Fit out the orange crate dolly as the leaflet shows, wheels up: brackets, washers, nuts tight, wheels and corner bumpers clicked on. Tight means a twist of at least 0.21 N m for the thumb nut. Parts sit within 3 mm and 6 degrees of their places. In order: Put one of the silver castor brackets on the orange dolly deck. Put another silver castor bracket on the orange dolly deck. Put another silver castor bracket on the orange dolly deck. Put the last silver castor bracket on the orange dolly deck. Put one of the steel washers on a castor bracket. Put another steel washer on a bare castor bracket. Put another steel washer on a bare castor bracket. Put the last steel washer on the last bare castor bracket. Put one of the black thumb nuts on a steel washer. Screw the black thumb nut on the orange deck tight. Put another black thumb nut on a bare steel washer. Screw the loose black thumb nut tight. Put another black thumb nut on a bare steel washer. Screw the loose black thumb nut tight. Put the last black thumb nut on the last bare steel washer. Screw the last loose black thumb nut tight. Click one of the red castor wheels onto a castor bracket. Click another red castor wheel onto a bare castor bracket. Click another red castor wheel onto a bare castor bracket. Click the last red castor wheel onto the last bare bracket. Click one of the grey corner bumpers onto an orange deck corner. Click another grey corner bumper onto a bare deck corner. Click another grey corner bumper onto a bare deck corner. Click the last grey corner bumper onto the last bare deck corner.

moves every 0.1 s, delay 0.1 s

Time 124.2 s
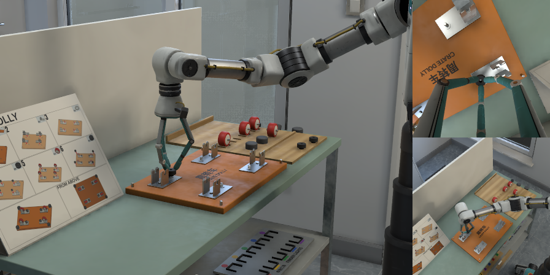C517 R475648683500600500402500520015t500485700i510508699m487507699e561585713

R502505500500583499500m497501502
R502505500500583499500i504503502e505514480
R502505499500582500500i504503501e505514479
R503505499500582500500i505503501e504513479
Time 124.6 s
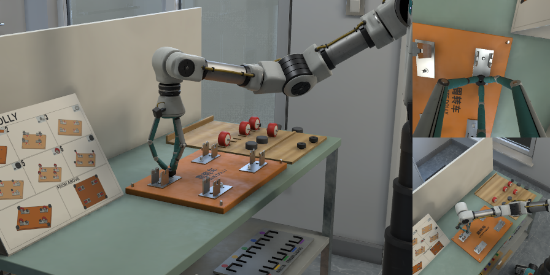C517 R475648683500600499444500583015t500485700i511508700m488508700e562588708

R503505499500582499500
R503505498500582499500i500499500m496499501
R502505498500582499500i498497499
R502505498500578500500
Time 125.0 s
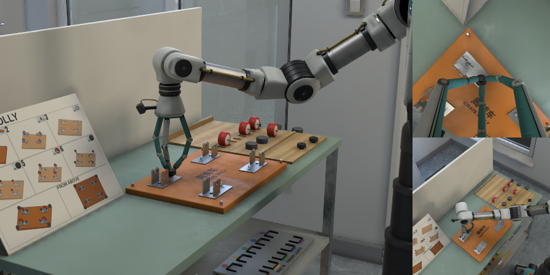C517 R475648683500600500529501596018t500486700i514510700m488509699e563592701

R502505498501558500500e503505482
Rm495497502
hold
R502504498500506500500
